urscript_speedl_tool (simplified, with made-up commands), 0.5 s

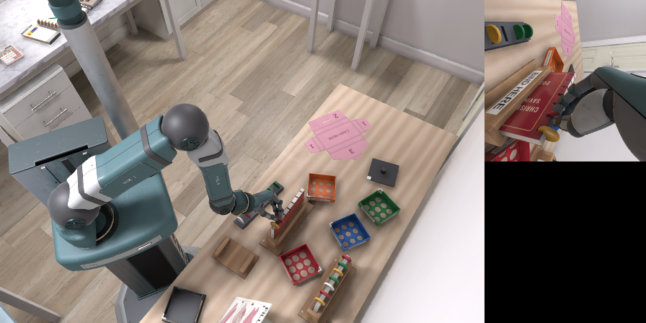R 37 1129 538, 51 79 -34, 57 -1 82, 0, tips 15 39 124, 24 55 125, 7 54 125. Base. Camera 1285, -6 83 56, 100 7 0

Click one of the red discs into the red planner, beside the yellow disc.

speedl(in_tool([0.000, 0.000, -0.001, 0.00, 0.00, 0.00]), a=5)
rq_move(234)
set_thumb([-0.003, -0.040, 0.012])
set_index([0.005, 0.024, 0.008])
set_middle([0.002, 0.025, 0.011])
set_base([0.000, 0.000, 0.000])
